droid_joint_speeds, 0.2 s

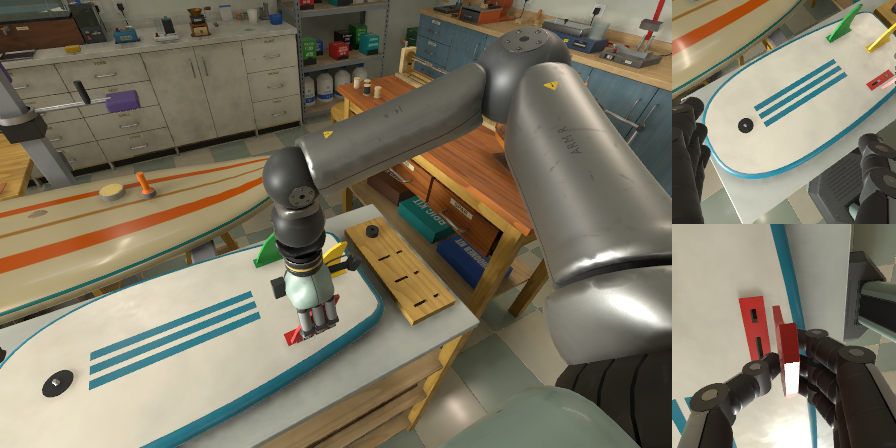R joints 108 32 -116 118 -69 12 -5, 423 -141 113, -11 0 -99, -99 1 11, 1, tips 0 -10 144, 23 8 147, 0 9 146, -23 9 146. L joints 9 105 27 144 -62 18 -147, 432 252 370, 53 -34 -78, -59 -80 -5, 126, tips 0 76 145, 23 -74 147, 0 -74 147, -23 -74 147. Torso joints 763. Base. Head -27 43. Camera 128 -36 654, 65 -33 -69, -45 -89 0

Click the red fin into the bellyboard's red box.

[-0.09, -0.09, -0.05, -0.34, 0.03, 0.04, -0.25, 1.00, 0.000, 0.000, 0.000, 0.000, 0.000, 0.000, 0.000, 0.000, 0.000, 0.000, 0.000, 0.000, -0.01, 0.01, 0.00, -0.01, 0.01, 0.00, 0.00, 0.00, 0.000, 0.000, 0.000, 0.000, 0.000, 0.000, 0.000, 0.000, 0.000, 0.000, 0.000, 0.000, 0.000, 0.000, 0.000, 0.00, 0.00, 0.00]
